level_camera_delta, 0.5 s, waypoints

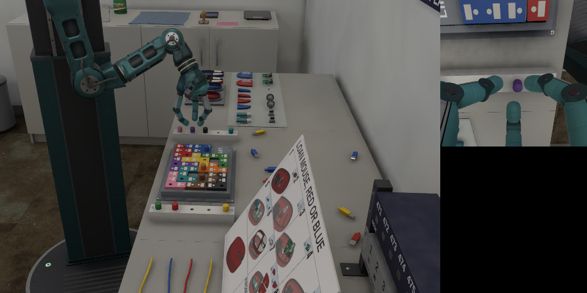R -78 613 1319, 0 100 -1, -82 1 57, 31, tips 0 -23 152, 20 12 152, -21 12 153. Base. Camera 687, 0 47 88, 100 0 0

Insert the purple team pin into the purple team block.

R494510512501496500501t500500500i500500500m500500500 B499500500
